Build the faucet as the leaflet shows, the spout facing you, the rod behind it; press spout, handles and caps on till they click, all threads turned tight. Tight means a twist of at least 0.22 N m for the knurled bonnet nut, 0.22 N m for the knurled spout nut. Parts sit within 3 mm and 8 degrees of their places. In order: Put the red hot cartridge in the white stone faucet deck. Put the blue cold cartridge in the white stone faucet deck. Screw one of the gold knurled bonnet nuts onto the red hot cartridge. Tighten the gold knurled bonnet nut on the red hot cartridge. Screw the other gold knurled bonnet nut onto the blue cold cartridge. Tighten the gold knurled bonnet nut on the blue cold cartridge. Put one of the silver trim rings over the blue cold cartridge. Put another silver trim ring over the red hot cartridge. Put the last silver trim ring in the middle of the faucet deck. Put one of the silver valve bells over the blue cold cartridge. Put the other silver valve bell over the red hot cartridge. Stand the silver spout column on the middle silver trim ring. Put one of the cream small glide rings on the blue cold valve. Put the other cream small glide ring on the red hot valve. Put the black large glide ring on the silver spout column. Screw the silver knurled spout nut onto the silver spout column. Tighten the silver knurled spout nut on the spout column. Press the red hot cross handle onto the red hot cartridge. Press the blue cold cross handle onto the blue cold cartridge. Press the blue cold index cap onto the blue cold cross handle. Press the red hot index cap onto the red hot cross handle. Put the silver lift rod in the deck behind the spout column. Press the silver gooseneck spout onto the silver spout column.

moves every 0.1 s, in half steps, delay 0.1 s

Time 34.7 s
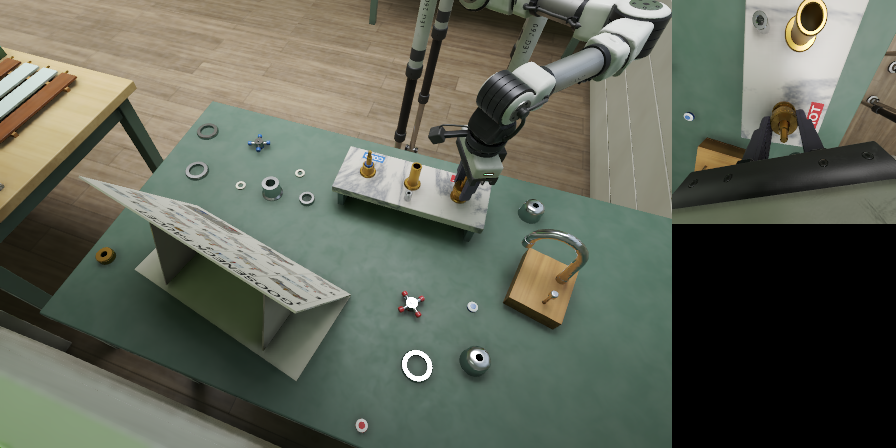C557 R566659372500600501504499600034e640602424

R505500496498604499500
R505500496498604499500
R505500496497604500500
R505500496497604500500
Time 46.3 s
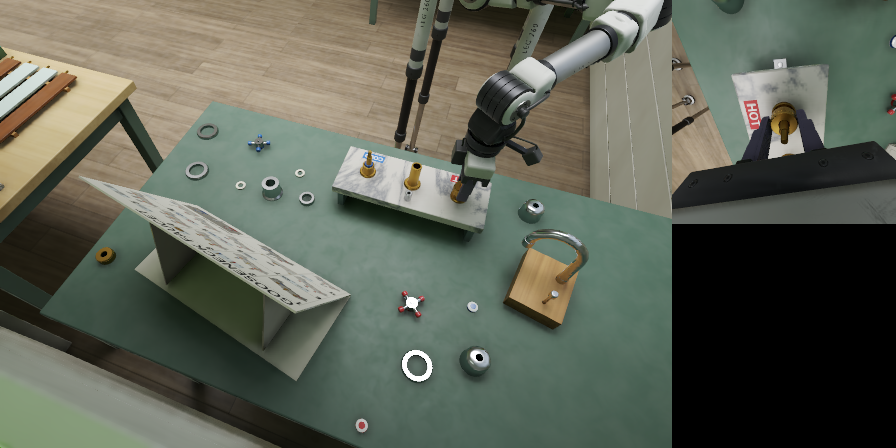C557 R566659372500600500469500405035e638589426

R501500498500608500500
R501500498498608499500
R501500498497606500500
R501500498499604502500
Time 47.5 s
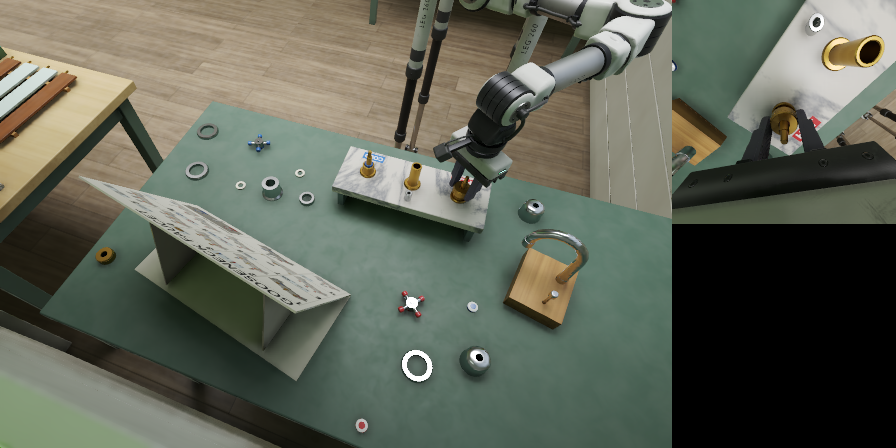C557 R566659372499600500456499590035e640601424

R504500498498578499500
R504500498498552499500
R505500496498538499500
R505500496498536499500
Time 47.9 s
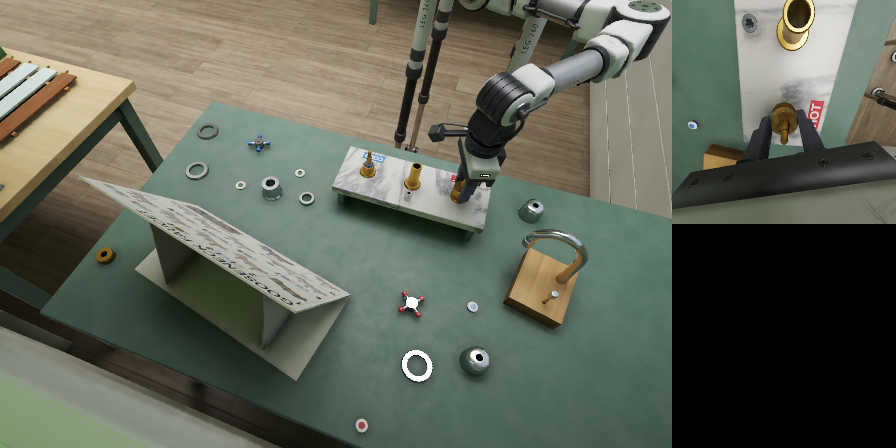C557 R566659372500600501507499600035e640602424

R505500496498536499500
R505500496497536500500
R505500496497536500500
R505500496498536499500
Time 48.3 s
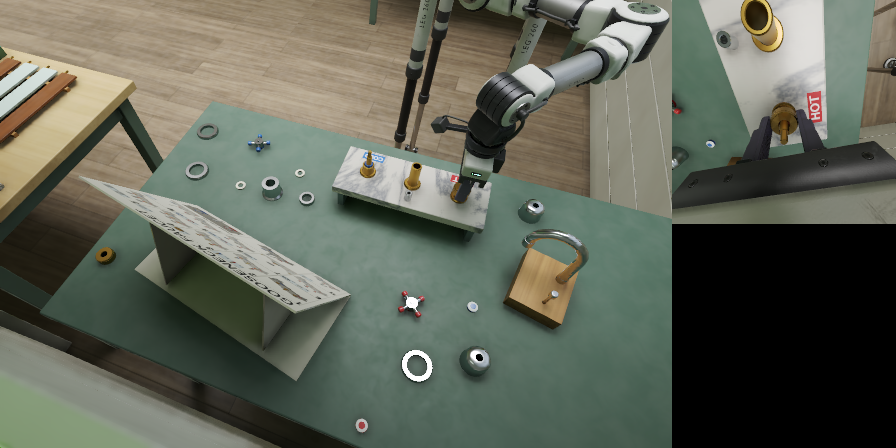C557 R566659372500600501534499594035e640603424

R505500496498536499500
R505500496498536499500
R505500496497536500500
R505500496497536500500
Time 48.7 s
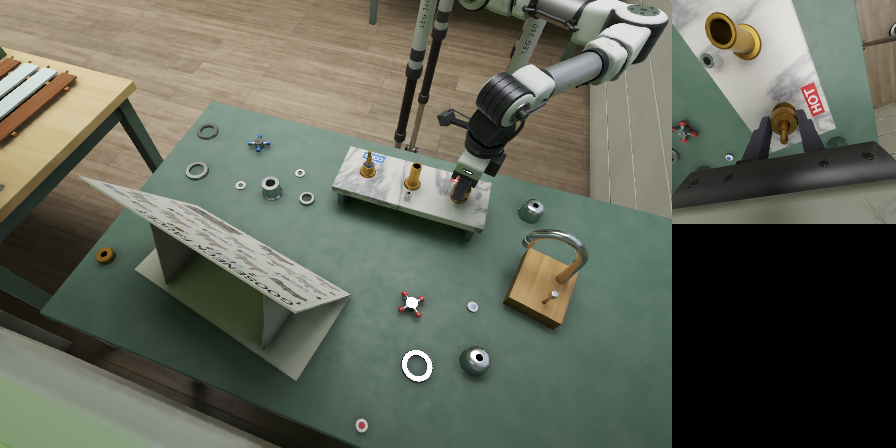C557 R566659372500600501558499582035e640604424

R500500500500498500500
hold
hold
hold
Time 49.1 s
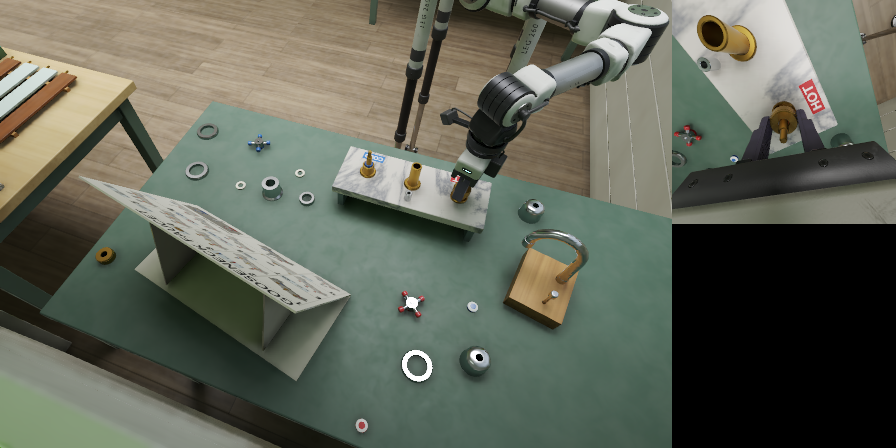C557 R566659372499600501560500580035e640604424

hold
R499500502501510498500
R499500502501520498500
R499500502500516500500
hold
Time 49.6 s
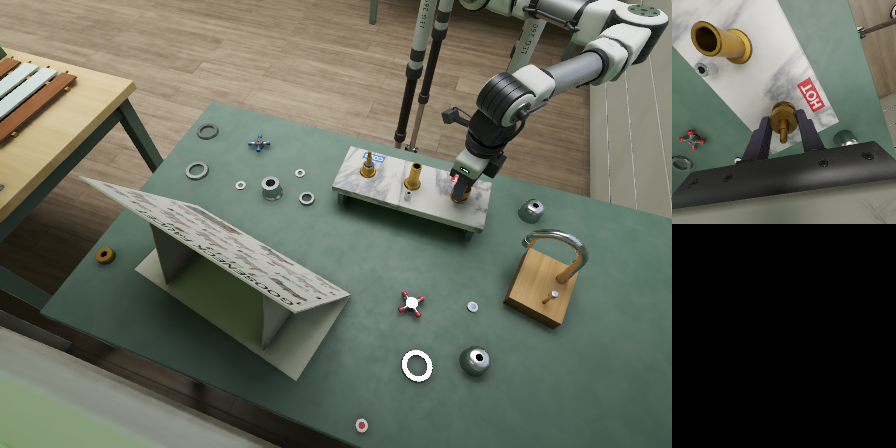C557 R566659372500600501566499575035e640604424

hold
R499500502502502501513
hold
hold
R500500500500502500500
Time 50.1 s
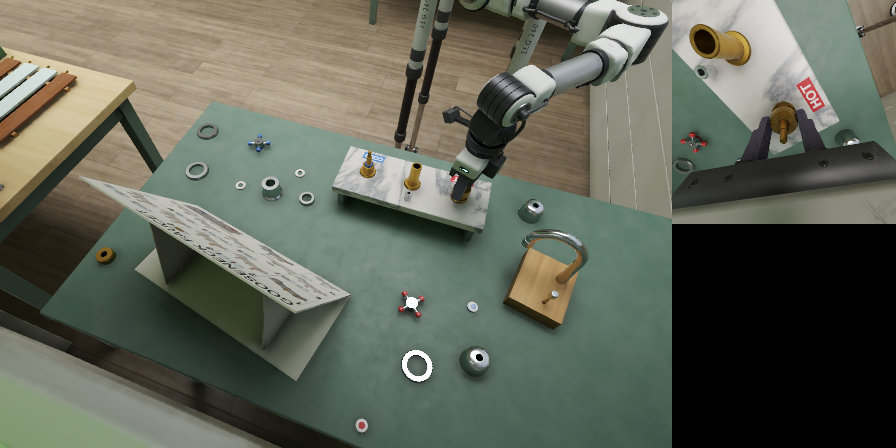C557 R566659372499600501567499575044e640604424

hold
hold
R500486500
R500468500
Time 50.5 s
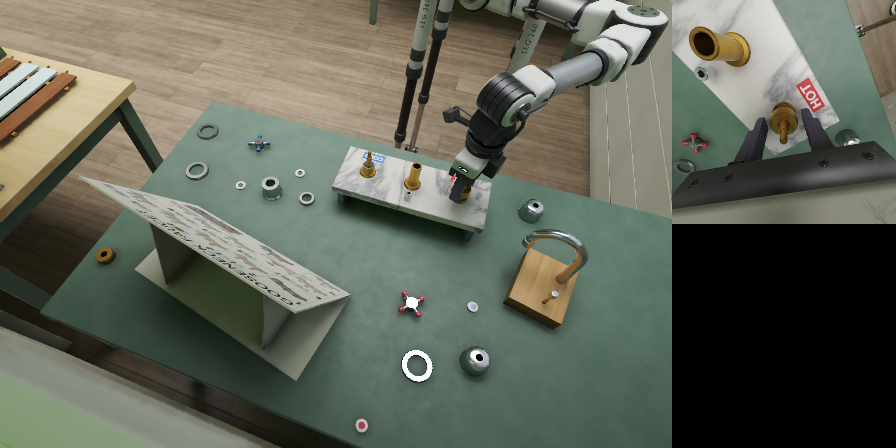C557 R566659372500600501567499574048e640604424

R500452500
R500442500
R500444500
R499454502
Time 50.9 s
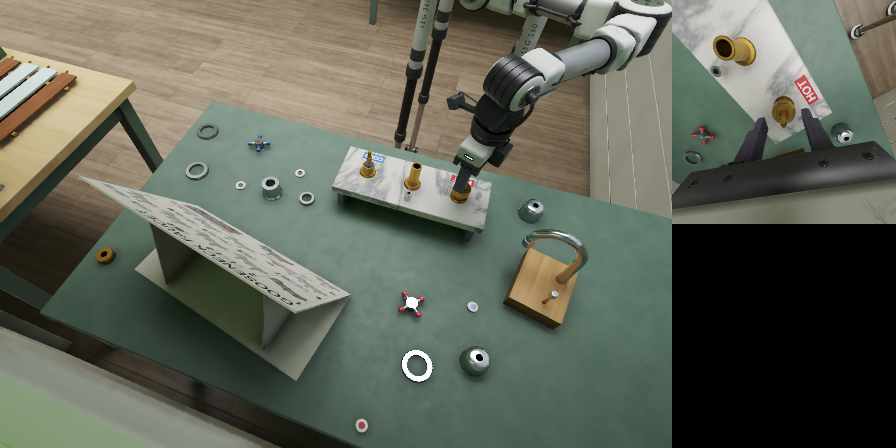C557 R566650372499600501567500574048e639600424

R500476500
R500492500
hold
hold
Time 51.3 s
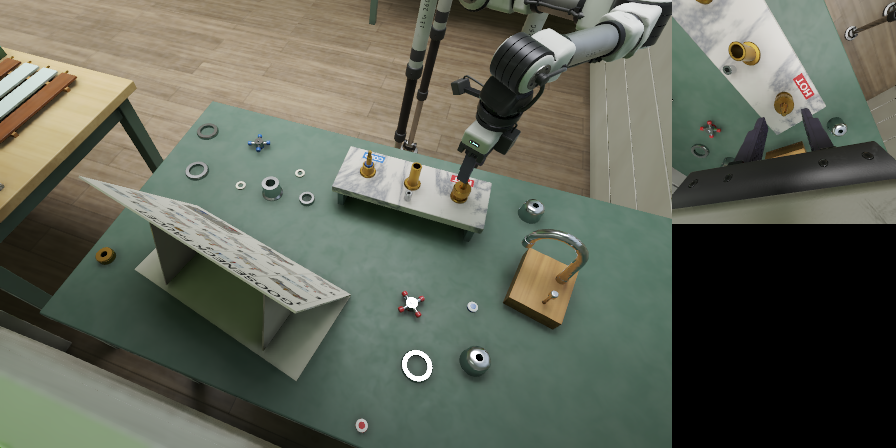C557 R566644372500600501567499574048e639596424

B501499500
B503496498
B507492496
B510487494
B514483492
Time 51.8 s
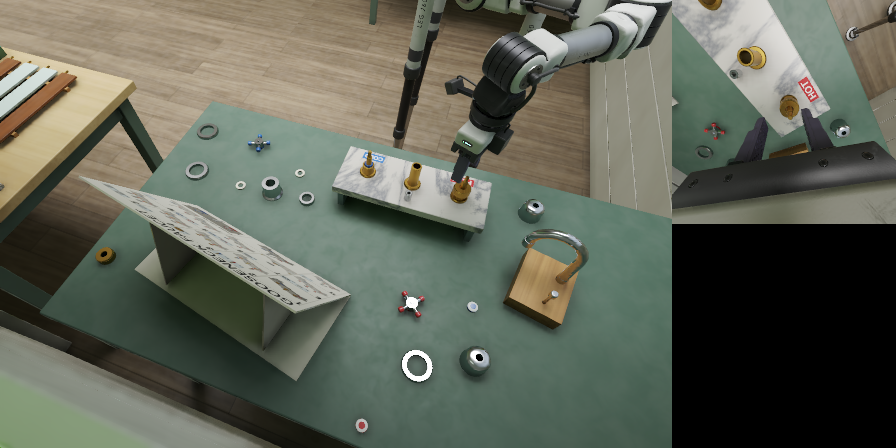C557 R561643372499600501568500574048e636596424

B517479490
B520475489
B523471487
B526468485
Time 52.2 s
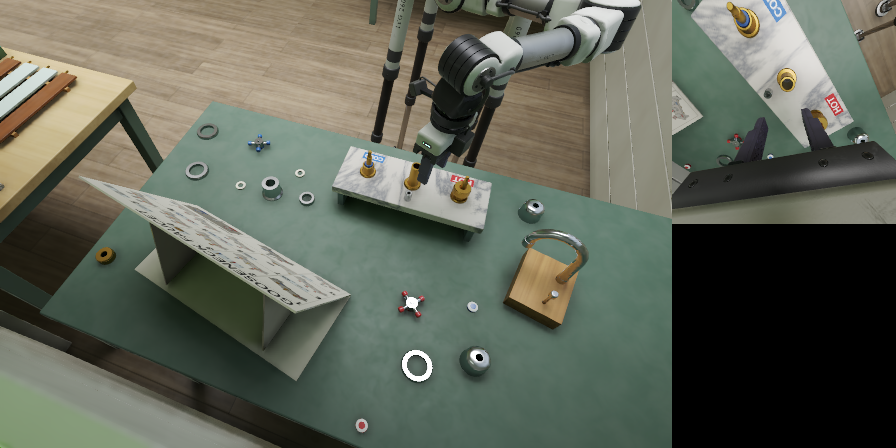C557 R544644371499600501570499571048e621596421

B528466484
B530463483
B531460482
B533458481
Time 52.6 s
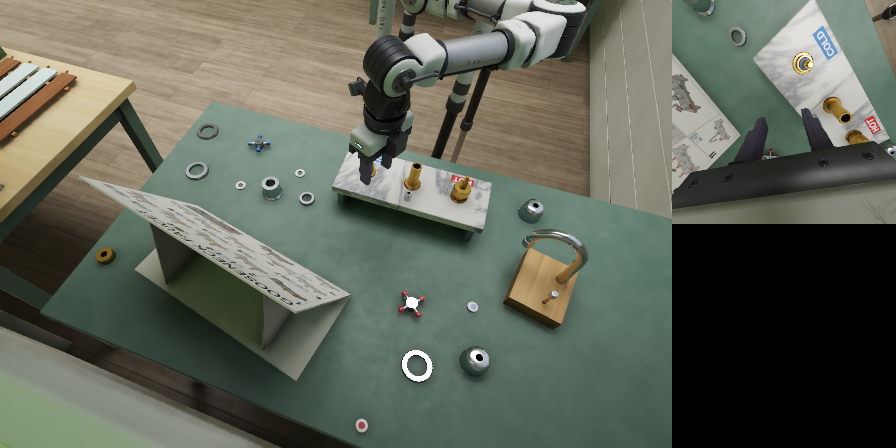C557 R515644371500600501573499568048e596596416

B534457481
B535457480
B535456479
B535455479
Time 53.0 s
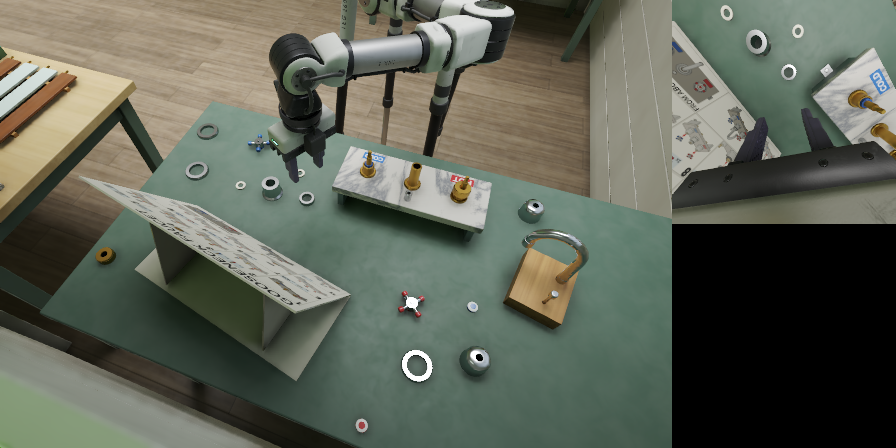C557 R481644372500600501577499563048e565596413

B535455480
B535457481
B534458481
B532460481
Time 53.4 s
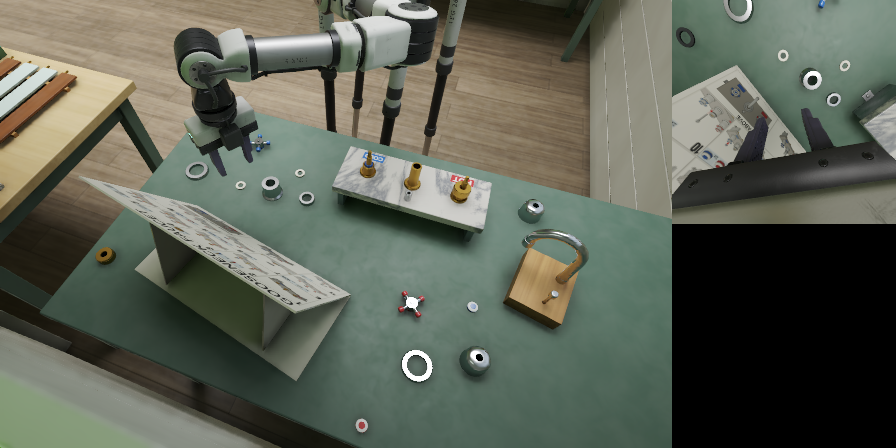C557 R446644376500600501581499559048e532596412

B530461482
B529464483
B527467485
B524470486
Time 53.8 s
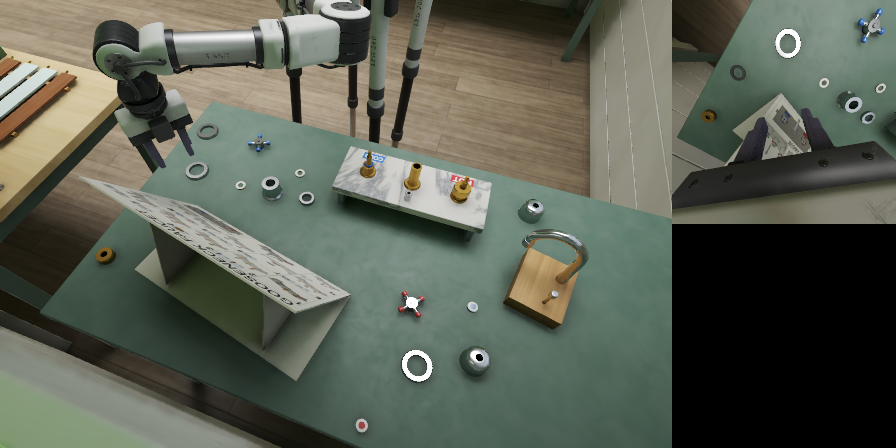C557 R416644381500600501584499554048e504596412

B521473488
B518477490
B516481491
B512486493
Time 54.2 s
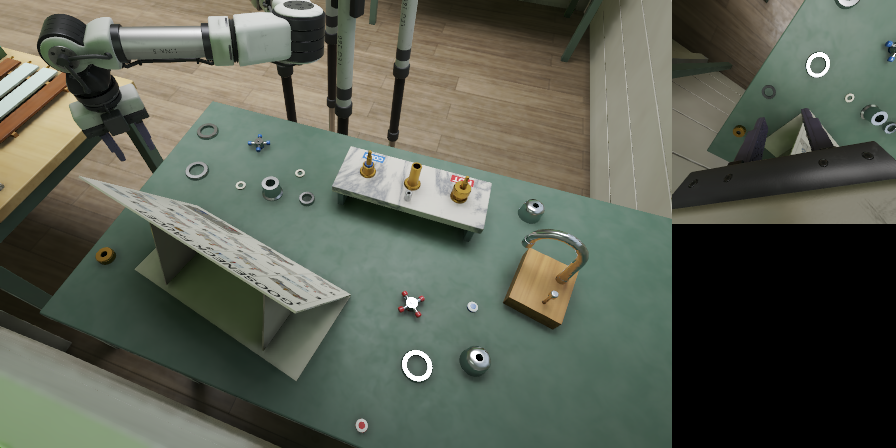C557 R397644385500600501586499551048e484596413

B509490495
B505494497
hold
hold
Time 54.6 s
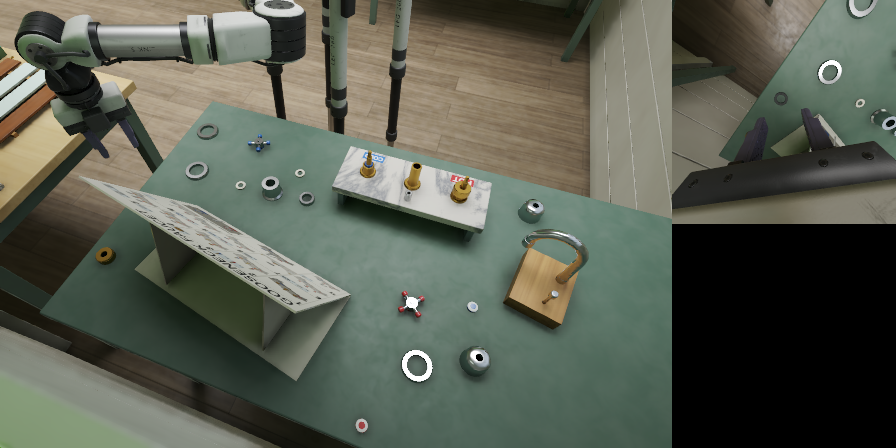C557 R389644387500600501587499550048e475596414

hold
hold
hold
R495508487500486500506
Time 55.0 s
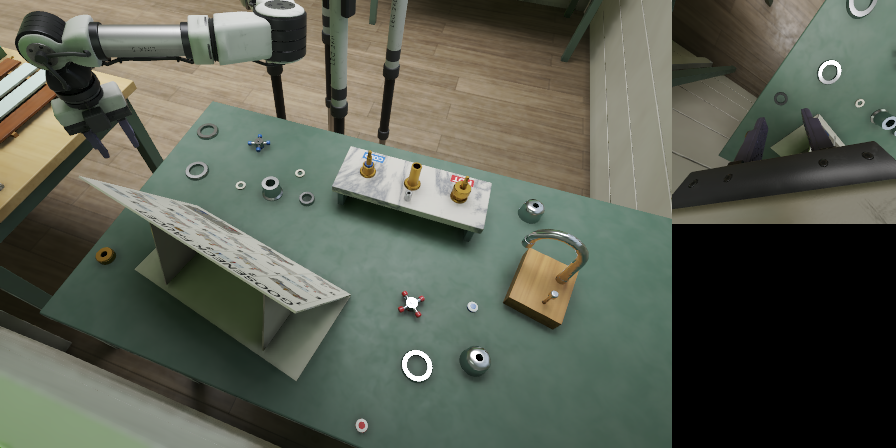C557 R390644387500600501587499550048e475596414

R491516471500470500500
R486524458500464500500
R482528450500464500500
R481534444500464500500
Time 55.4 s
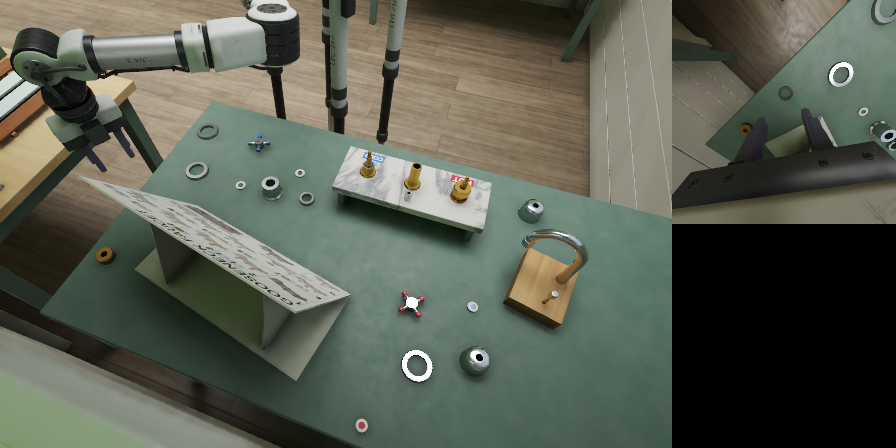C557 R388648380500600501574499567054e472597413

R479536441498464499500
R477538439498466499500
R477538439500466500500
R480540439500464500500
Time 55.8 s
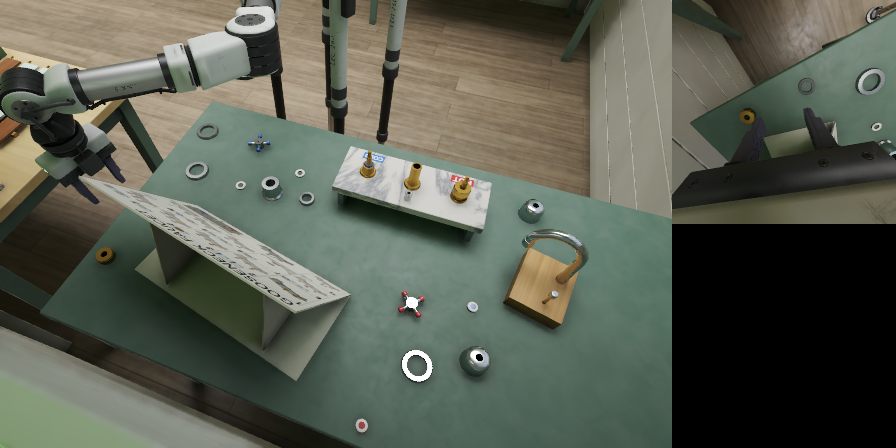C557 R383655367500600501554499584054e463601411

R480542439497464500500
R479544441497466500500
R480544442498466499500
R481546447500464500500
